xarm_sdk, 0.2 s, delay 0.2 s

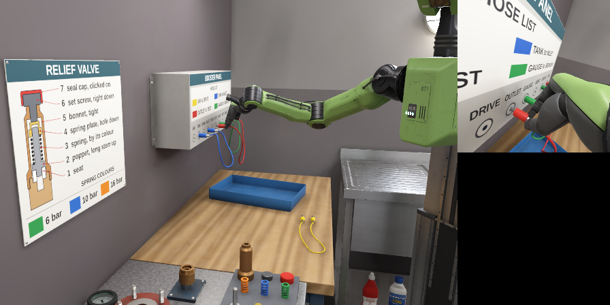R 448 -668 351, 27 -44 -86, -30 -88 36, 0, tips 16 34 125, 17 53 126, 7 44 66, -10 42 58. Base. Camera 1007 879 599, -34 -92 -22, -94 34 1
arm.set_servo_cartesian([447.5, -667.9, 351.3, 157.1, -21.6, -10.1])
arm.set_gripper_position(0)
arm.move_thumb(15.9, 34.2, 125.0)
arm.move_index(17.1, 53.3, 125.9)
arm.move_middle(6.9, 44.2, 65.5)
arm.move_ring(-10.0, 42.1, 58.0)
base.move(0.0, 0.0, 0.0)

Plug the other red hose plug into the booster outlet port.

arm.set_servo_cartesian([452.0, -667.6, 351.6, 158.1, -22.5, -10.3])
arm.move_thumb(17.1, 55.6, 117.4)
arm.move_index(20.0, 34.2, 117.7)
arm.move_middle(6.9, 43.9, 65.1)
arm.move_ring(-10.1, 41.9, 57.9)
base.move(0.1, 0.0, 0.0)
